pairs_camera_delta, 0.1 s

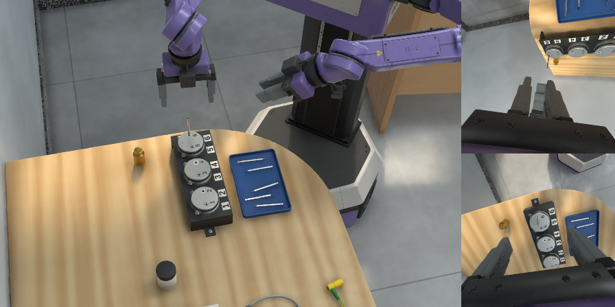R -96 -126 1499, -2 60 80, 99 -10 10, 94. L 76 -139 1483, -76 24 61, -22 78 -59, 25. Camera 1323, 2 -60 -80

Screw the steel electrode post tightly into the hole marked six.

done
